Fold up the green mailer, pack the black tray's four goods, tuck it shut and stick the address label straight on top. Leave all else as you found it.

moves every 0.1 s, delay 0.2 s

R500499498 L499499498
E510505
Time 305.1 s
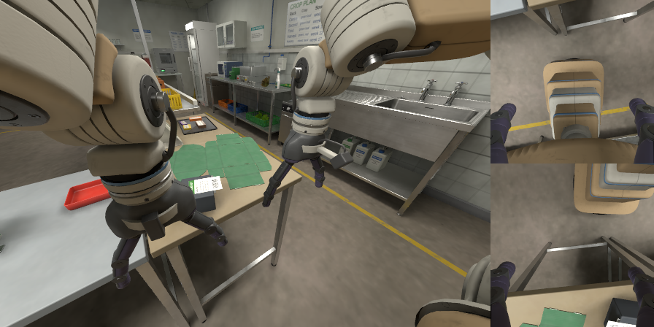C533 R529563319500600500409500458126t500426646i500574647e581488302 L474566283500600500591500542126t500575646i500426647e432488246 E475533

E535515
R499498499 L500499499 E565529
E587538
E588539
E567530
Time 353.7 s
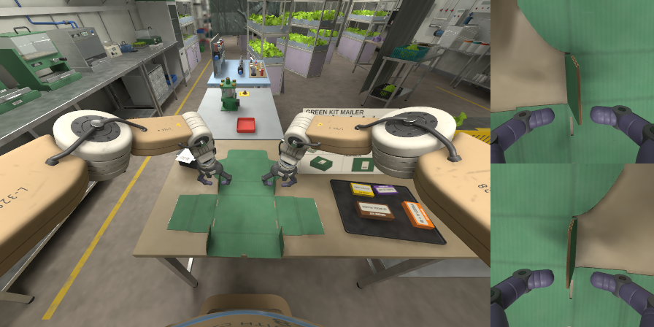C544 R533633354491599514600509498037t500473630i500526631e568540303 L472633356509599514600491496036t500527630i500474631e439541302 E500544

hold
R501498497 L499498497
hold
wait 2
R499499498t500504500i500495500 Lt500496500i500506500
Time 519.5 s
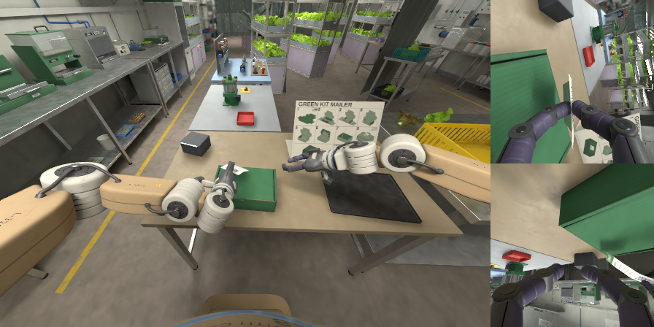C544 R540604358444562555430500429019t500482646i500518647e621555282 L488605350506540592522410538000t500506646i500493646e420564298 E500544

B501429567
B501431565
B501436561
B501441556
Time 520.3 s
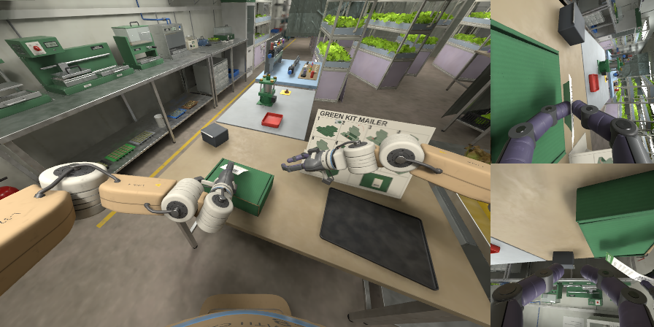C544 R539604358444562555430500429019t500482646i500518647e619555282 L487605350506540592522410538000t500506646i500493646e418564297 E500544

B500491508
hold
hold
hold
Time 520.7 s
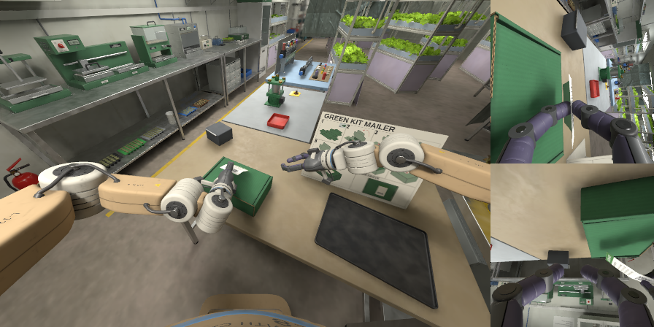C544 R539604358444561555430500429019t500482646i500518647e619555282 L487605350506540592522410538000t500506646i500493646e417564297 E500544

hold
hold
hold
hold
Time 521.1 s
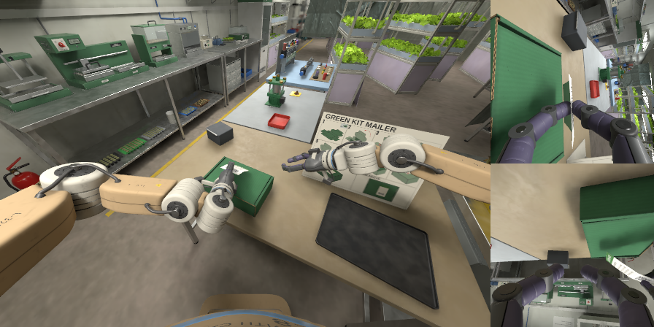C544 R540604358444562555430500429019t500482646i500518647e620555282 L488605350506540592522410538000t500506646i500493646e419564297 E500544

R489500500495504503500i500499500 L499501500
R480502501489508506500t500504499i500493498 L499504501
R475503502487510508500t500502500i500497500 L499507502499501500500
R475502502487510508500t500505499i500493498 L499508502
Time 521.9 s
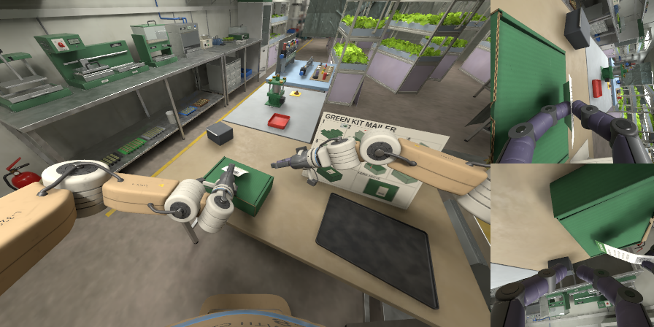C544 R529606359444566550421476443009t500486645i500512646e611557289 L488609351506541591522411539000t500506646i500493646e420564298 E500544

R475503502487510508500 L500508502
R475503502487510508500 L500508501
R475503501486510508500 L500507500
R475503501486510508500 L500506499
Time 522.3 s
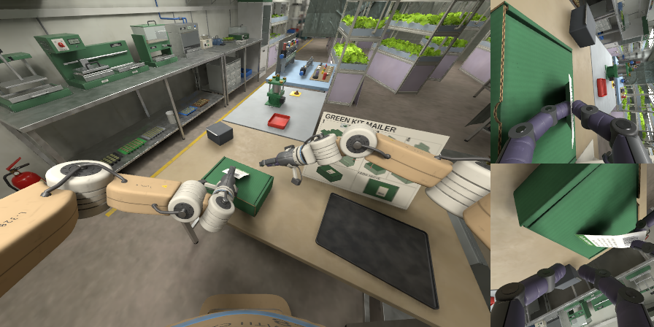C544 R519608360443569545418458461014t500484646i500515647e602558294 L488613352507543590523411540000t500506646i500493646e421564298 E500544

R472504503486510508500 L499505500
R468506505488509507500 L499505499
R464510507492506505500 L499504499
R463514508495504503500 L500503499
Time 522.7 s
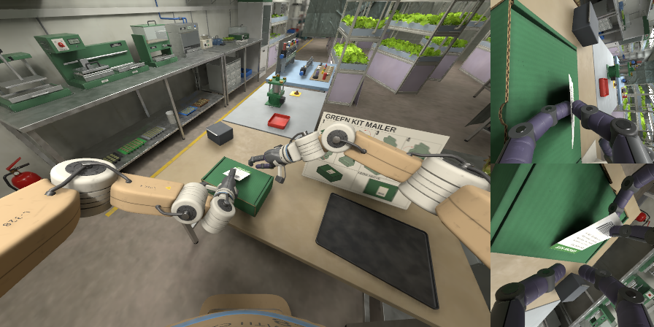C544 R509610361441571539420443482014t500484646i500515647e591560297 L488616353507543590523411540000t500506646i500493646e423563298 E500544

R472520506
R485523502
R494523499
R499518498
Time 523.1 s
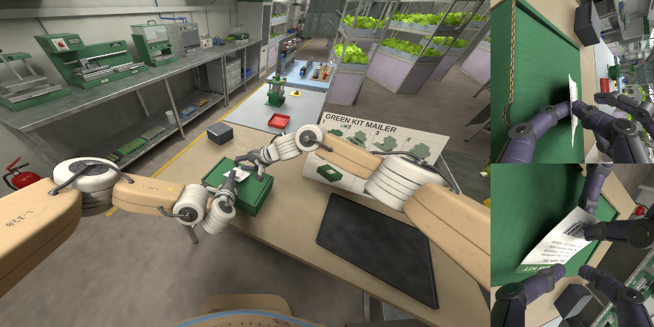C544 R495616364440571536422438493014t500484646i500515647e576562299 L488618353507543590523411540000t500506646i500493646e424563298 E500544

R500509499
R501505499 L500499499
R501502501t500495502
R503501503t500493502
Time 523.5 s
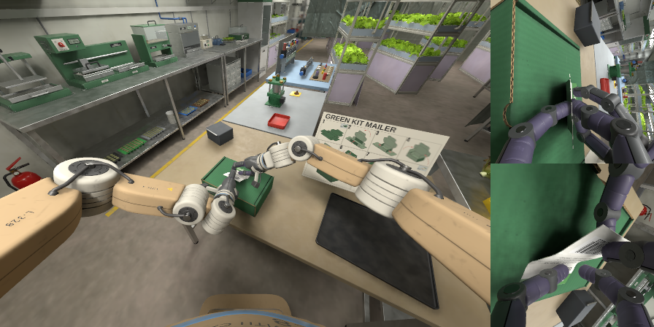C544 R494623365440571537422438493010t500489645i500515647e573565299 L488618353507543590523411540000t500506646i500493646e424563298 E500544

R505500505t500492503
R506500507t500491503
R506500507t500490504
R506500507t500489504
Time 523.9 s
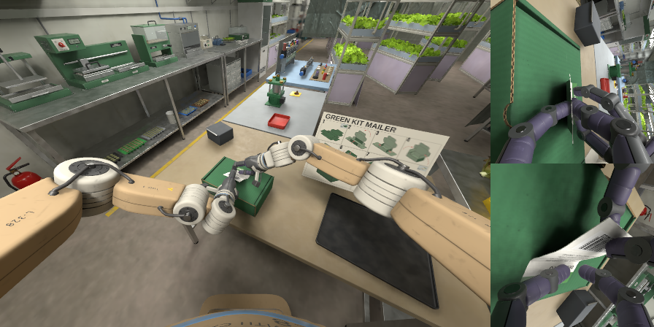C544 R494624367440571537422438493009t500490644i500515647e572564299 L488618353507543590523411540000t500506646i500493646e424563299 E500544

Rt500488504
Rt500488504
Rt500487504
R503502499t500486504
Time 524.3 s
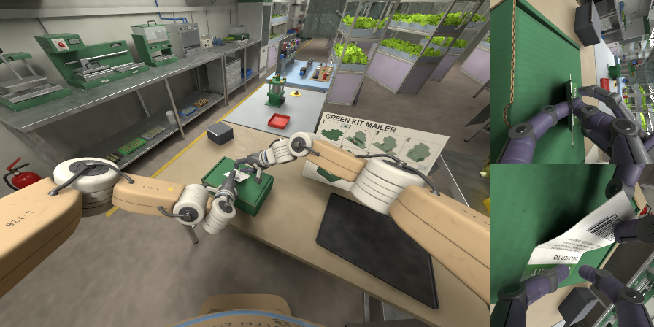C544 R496623370440571537422437493010t500489645i500515647e570563300 L488618353507543590523411540000t500506646i500493646e424563299 E500544

Rt500486504
Rt500485504
L500499499499500501500t500497499i500503499
Rt500484505 L500499499498500502500t500499500i500501500
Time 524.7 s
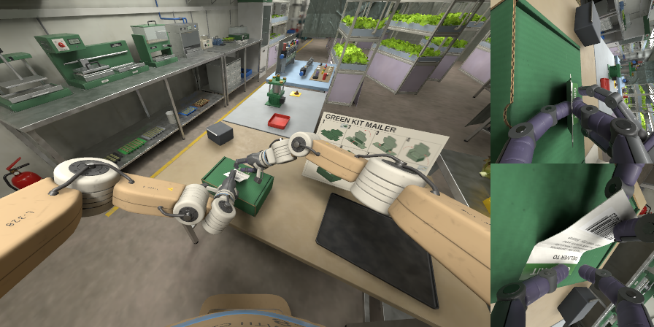C544 R496623370439570537422437492011t500488645i500515647e570563300 L488618353507543590523411540000t500506646i500493646e424563299 E500544

R502503499t500484505 L500499499496500502500t500502500i500498500
Rt500483505 L500499500494500503500t500504500i500495500
L501499501492500505500t500512500i500489500
Rt500483505 L502499503488500509500t500518500i500479500
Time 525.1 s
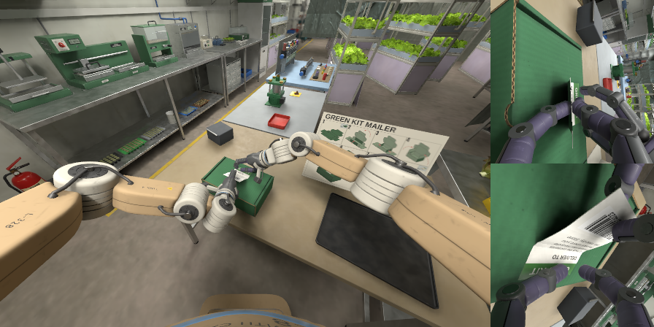C544 R495623370439570537423437492012t500487645i500515647e570563300 L488619353506546589525413543000t500507647i500493646e423565298 E500544

Rt500482505 L503501504485500511500i500478500
L502504504484500511500i500481499
Rt500482504 L501504502485500509500i500487499
L499503500485500509500
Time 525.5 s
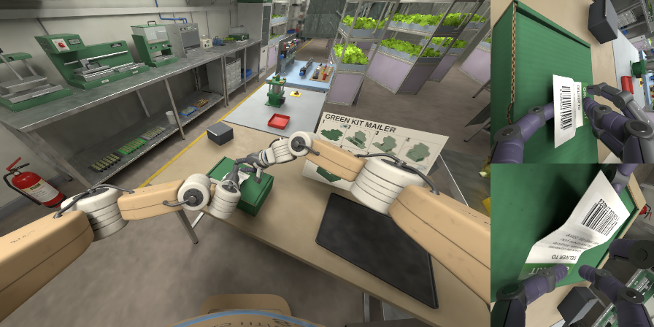C544 R495623370439570537422437492012t500486645i500515647e570562300 L489620354500560580534425557030t500523646i500476646e426579291 E500544

L499501498488500507500i500494501
R503504499 L499500497i500494501
Rt500482505 L499498497i500493502
hold
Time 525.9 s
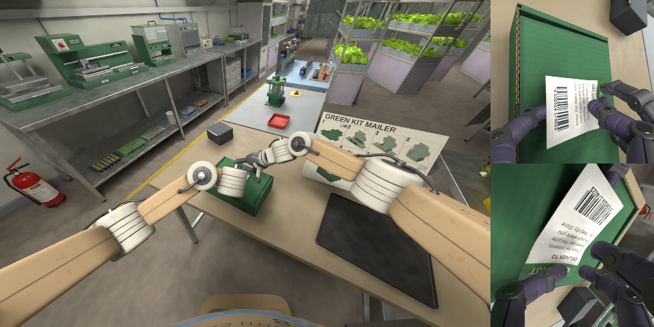C544 R495623370439570537423437492012t500486645i500515647e569562300 L489622354492575566542443570037t500526646i500472645e438585286 E500544

L499498498500499500500
L499498499i500493502
hold
hold
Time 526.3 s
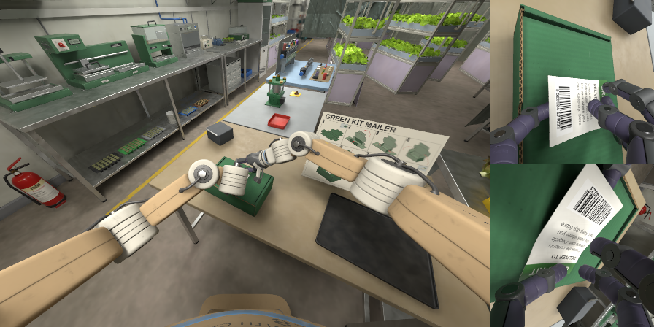C544 R495623370439570537423437492013t500486645i500515647e569562300 L489622354492576565543444571036t500526646i500473646e439585286 E500544

L498498498497500502500
L497498495493500504500i500494502
L496498492492500505500
L495498491494499504500i500495502
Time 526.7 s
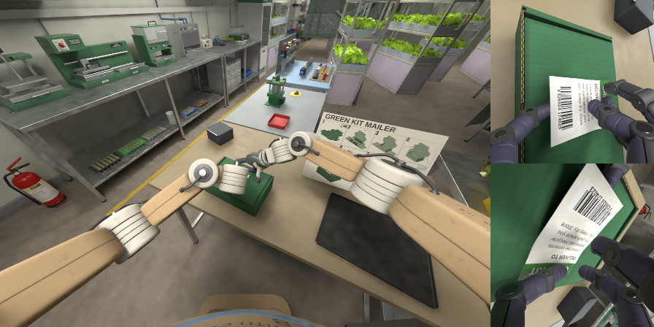C544 R495623370439570537423437492013t500486645i500515647e569562300 L488622354491577563543446572037t500526646i500472646e440586286 E500544

L496498493497499503500
L499497497499499501500i500496502
hold
Li500497501
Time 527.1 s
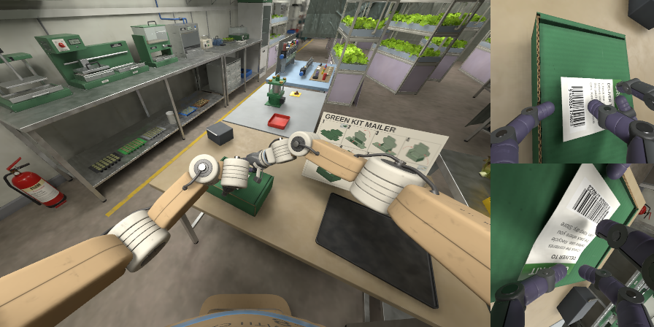C544 R495623370439570537423437492013t500486645i500515647e569562300 L487622350486582555546456577038t500526646i500472647e445588283 E500544

Li500498500
Li500499500
hold
Li500500499
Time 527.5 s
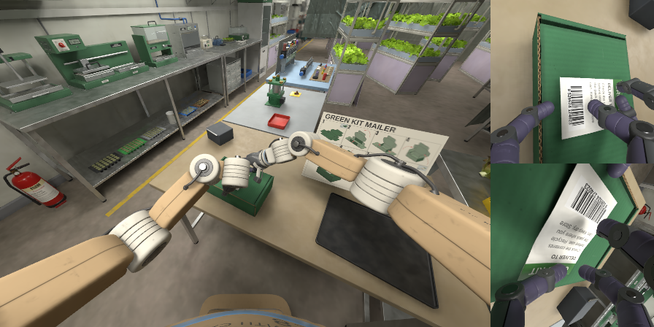C544 R495623370439570537423437492013t500486645i500515647e569562300 L487622350486582555546456577038t500526646i500471648e446587283 E500544

Li500501499
Li500503499
L499498500500501499500t500495500i500506500
R503504499 L495497504500507497500i500506500
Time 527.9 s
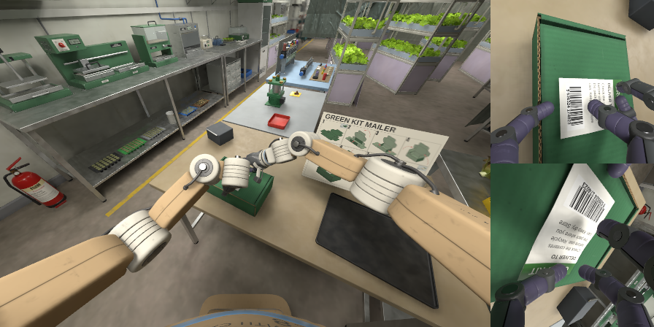C544 R495623370439570537423437492013t500486645i500515647e569562300 L487622350486582555546456577038t500526646i500471647e446587283 E500544

R503503499t500483504 L491496508499514494500i500506500
R503503499500500499500 L488496510499517493500t500497499i500504499
L488495510499518493500t500494498i500509497
L489495510499518492500t500499500i500502500
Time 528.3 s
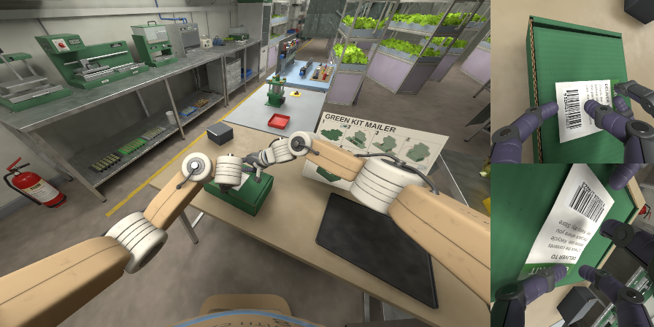C544 R495623370439570537423437492013t500486645i500515647e569562300 L485621352494583555551455573028t500521646i500477647e443589282 E500544

L489495511499518492500t500501501e488499502
Rt500484504 L489495511499518492500t500503501
L489495510499518493500
Rt500485504 L489494511499518493500
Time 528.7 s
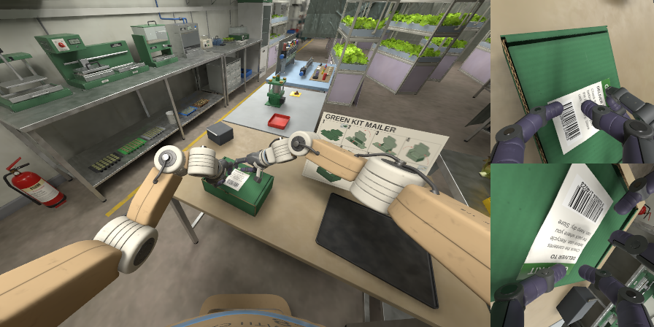C544 R495623370439570537423437492013t500485645i500515647e569562300 L481620357517583553563450559021t500519646i500481646e437590282 E500544

L489495511499518492500
L489498511499518492500
L490502510499517493500e477479514
L493509506499511495500e481485509
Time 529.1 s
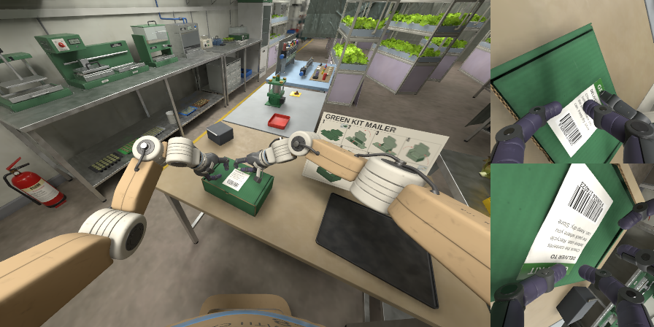C544 R495623370439570537423437492013t500485645i500515647e570562300 L477619361538581544570443543023t500521646i500481647e430586286 E500544

Rt500486504 L497515502e487495502
R501503495 L500512499500501499500
R499503491
R496504485t500487504 Li500497501
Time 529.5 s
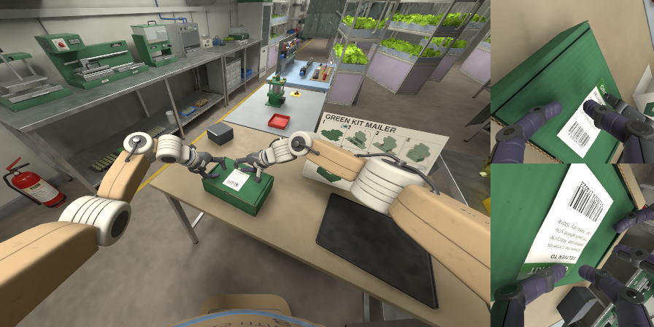C544 R495623370439570537422437492013t500485645i500515647e570562300 L475622364551578536572439532023t500521646i500481647e423581289 E500544

R494505481 Li500495501
R491505479t500488504
R491505479t500489503 Li500494502
R490505479e502505498 Li500494502
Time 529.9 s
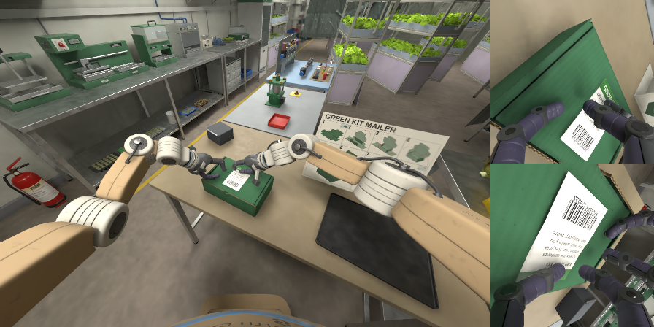C544 R494622366440570538422438492015t500484646i500515647e572565299 L474623364551578536572438531021t500521646i500483646e422581289 E500544

R490506479t500490503 Li500493502
R490506478
R491505478 Li500492503
R491505480t500491503 Li500491503
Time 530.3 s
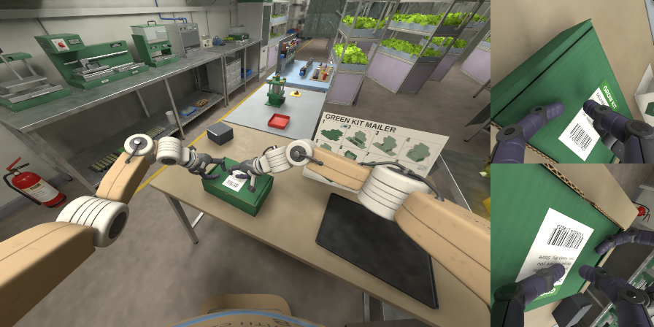C544 R490623360440570538422438492015t500484646i500515647e574567298 L475623364551578536572438531021t500521646i500483645e422581289 E500544

R491505481
R493505483 Li500491503
R494504486t500491503 Li500490503
R497504490
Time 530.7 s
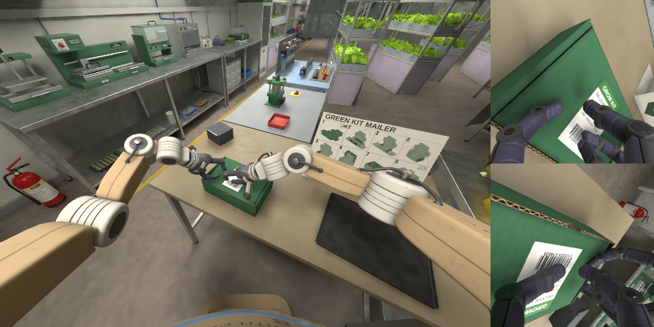C544 R486623353440570538422438492014t500484646i500515647e575569297 L475623364551578536572438531022t500521646i500482646e422581289 E500544

Li500489503
Rt500491503
Li500489503
R500501497t500485502i500506500 L500500498t500505500i500483502
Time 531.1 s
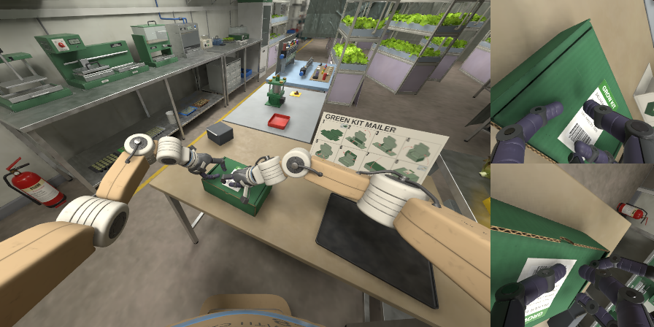C544 R484623350440570538422438492014t500485646i500515647e575570297 L475623364551578536572438531022t500521646i500482646e422581289 E500544

R500490497t500484502 L500493498i500482502
R503478495t500483502 L499484498i500481502e495489507
R513468490 L497474499i500484501e489482510
R523466482t500503499 L493468499i500498500e486477511
R535471474t500509499 L483469500i500508499e481475510
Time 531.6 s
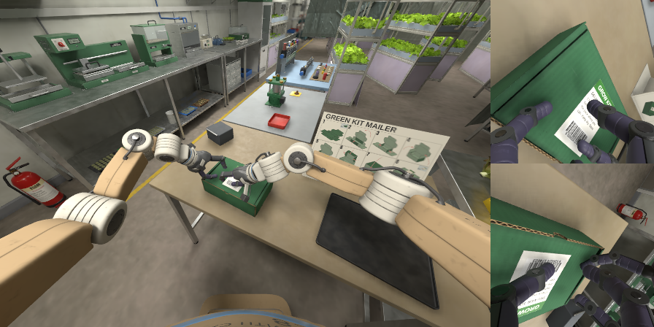C544 R485618349440571537422438492034t500470648i500520647e576568297 L474619364551578536572438532042t500525646i500467648e422579290 E500544

R540479470t500509498 L475475501i500511499e477475507
R541484468 L470480502e475476505
R540484469t500502499 L470483503i500505499e477476503
R539485471t500501500 L472485502e480478502
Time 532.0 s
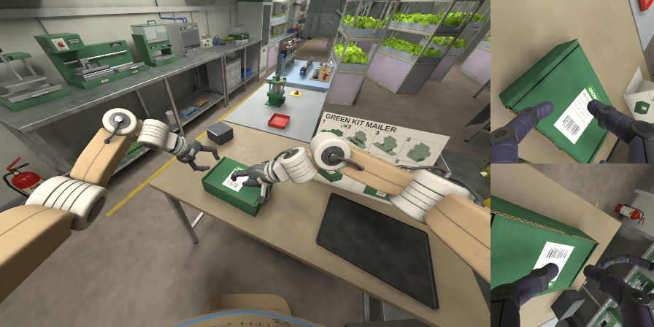C544 R498608339440571538422438492027t500477646i500521647e590566296 L467608365551578536572438532037t500526646i500472647e413570293 E500544

R535486474 L476487502e484481501
R529489478 L480489501e487483501
R523491482 L484490501e490485501
R513494489 L491493500
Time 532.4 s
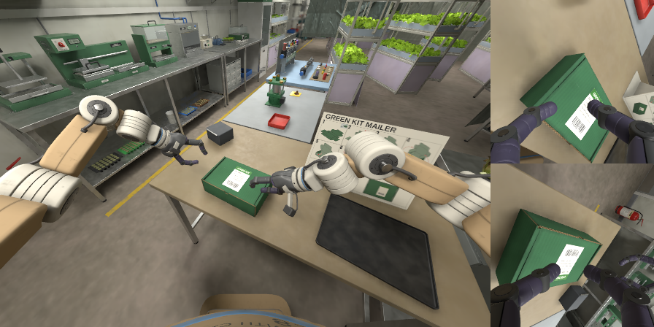C544 R513602328440571538422438492026t500478646i500521647e605563290 L456603366551578536572438532034t500526646i500475647e404562293 E500544

L496497499
hold
R500499499
hold
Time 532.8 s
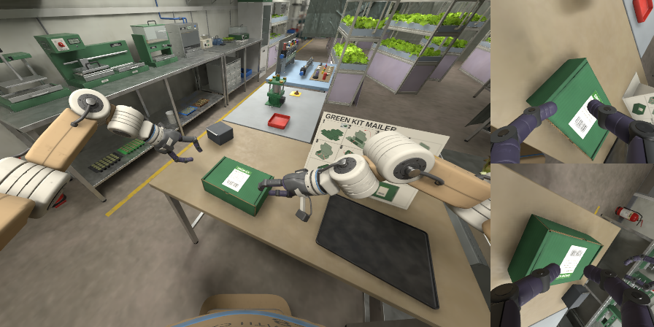C544 R518601325440571537422438492026t500478646i500521647e611562287 L452601367551578536572438532034t500526646i500475647e401558293 E500544

hold
R501499499
R502498499 L500499497
hold
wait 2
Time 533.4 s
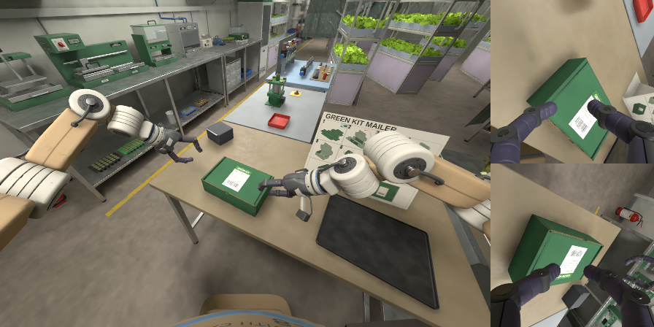C544 R518601325440571537422438492026t500478646i500521647e611561287 L452601367551578536572438532034t500526646i500475647e401559293 E500544

R500499499
hold
hold
hold
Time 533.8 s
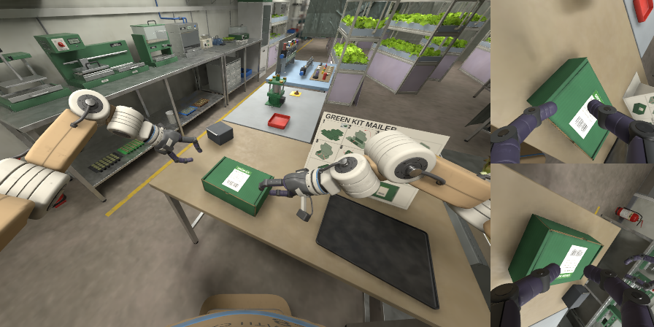C544 R518600325440571537422438492026t500478646i500521647e611561287 L452601367551578536572438532034t500526646i500475647e401559293 E500544

hold
hold
hold
hold
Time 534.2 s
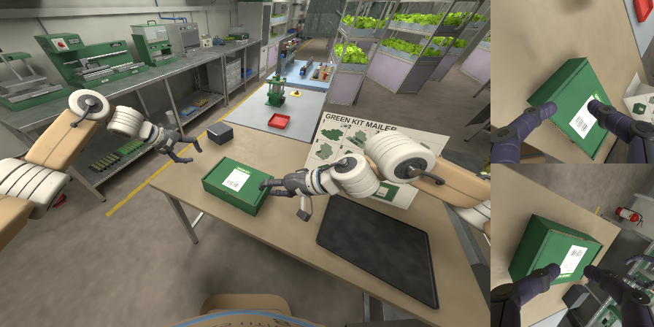C544 R518601325440571537422438492026t500478646i500521647e611561287 L452601367551578536572438532034t500526646i500475647e401559293 E500544

done
